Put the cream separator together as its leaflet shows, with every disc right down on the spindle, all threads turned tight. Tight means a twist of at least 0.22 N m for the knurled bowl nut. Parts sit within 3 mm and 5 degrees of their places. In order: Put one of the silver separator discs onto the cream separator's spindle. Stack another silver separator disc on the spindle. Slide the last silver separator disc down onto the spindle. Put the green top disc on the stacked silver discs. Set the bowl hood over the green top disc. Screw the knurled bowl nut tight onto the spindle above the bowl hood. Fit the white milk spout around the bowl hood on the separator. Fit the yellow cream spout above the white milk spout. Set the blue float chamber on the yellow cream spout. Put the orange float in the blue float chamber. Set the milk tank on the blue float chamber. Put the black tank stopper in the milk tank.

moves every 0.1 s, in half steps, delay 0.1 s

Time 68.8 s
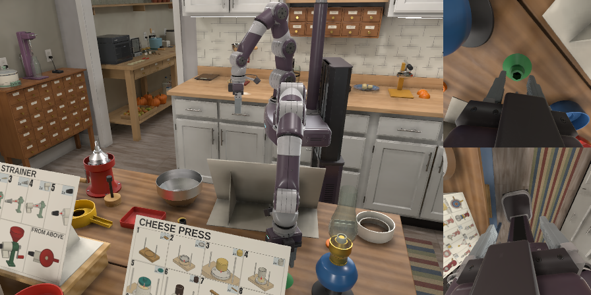C523 R514619641500600500508500600094e561513668 L540684452500600500402500479047e552579505

L503526505
L503520507
L503514505
L503506505
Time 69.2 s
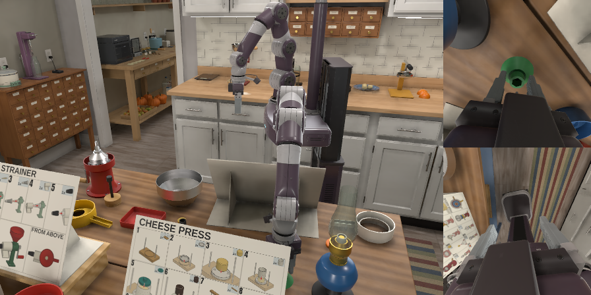C523 R514619641500600500508500600094e561513668 L540690452500600500402500479047e552585505

hold
hold
L501498504500500500460
L501498504500500500460
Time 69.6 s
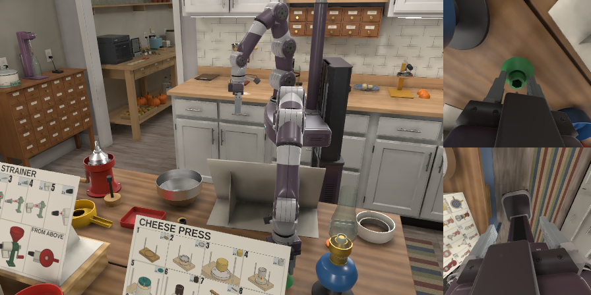C523 R514619641500600500508500600094e561513668 L539691452500600500402500479029e552585505

L503500505500500500471
hold
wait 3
L503480505
L503456505
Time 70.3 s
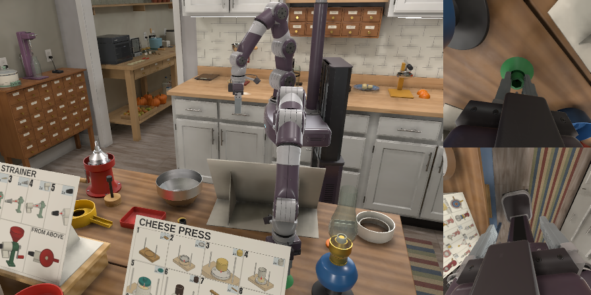C523 R514619641500600500508500600094e561513668 L540691452500600500402500479027e552586505

L499430506
L492416511500502500500
L475410523502506500500
L458412536502512500500
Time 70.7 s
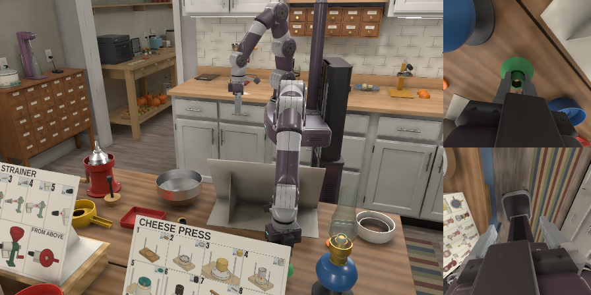C523 R514619641500600500508500600094e561513668 L539678453500600499402500479027e552574507

L447416546502514500500
L442422553502514500500
L441426559502516500500
L442430562502518500500
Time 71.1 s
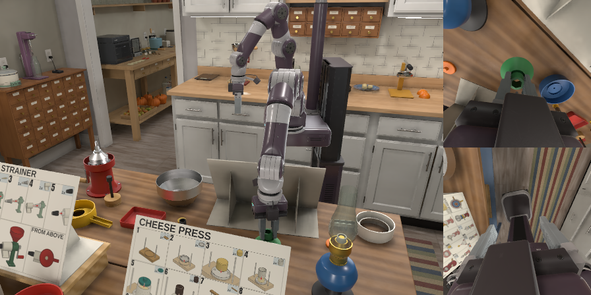C523 R513619641500600500508500600094e561513668 L528660461500600499401500489027e546557515

L444430564502518500500
L445432566502518500500
L447434571502518500500
L450434573502518500500
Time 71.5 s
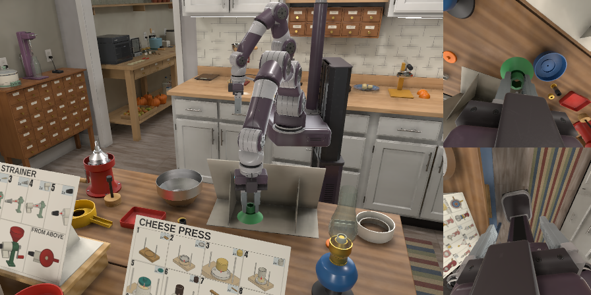C523 R514619641500600500508500600094e561513668 L515645475500600499400500502027e541543527

L456438575502518500500
L461444570502518500500
L473458554502514500500
L484472538502508500500
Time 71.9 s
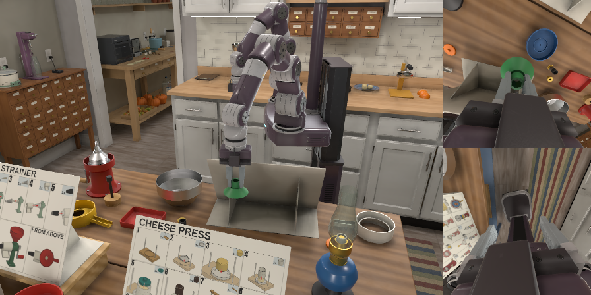C523 R514619641500600500508500600094e561513668 L505632490500600499401501515027e539533539

L494486519
L500496508
hold
hold
